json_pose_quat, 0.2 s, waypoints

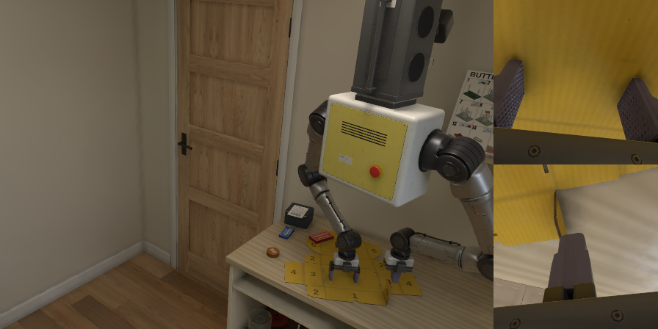R 200 -59 100, 0 0 -100, 70 -71 0, 0. L 143 127 15, 0 0 -100, 70 -71 0, 90. Base. Camera -1137 -660 1076, 62 69 -38, 76 -65 6
{"right": {"position": [0.200, -0.059, 0.100], "rotation": [0.001, -0.924, -0.381, -0.001], "gripper": 0.000}, "left": {"position": [0.143, 0.127, 0.015], "rotation": [0.000, 0.925, 0.381, 0.000], "gripper": 0.090}, "base": [0.000, 0.000, 0.000]}

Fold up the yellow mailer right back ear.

{"right": {"position": [0.245, -0.075, 0.097]}, "left": {"position": [0.143, 0.127, 0.005]}}
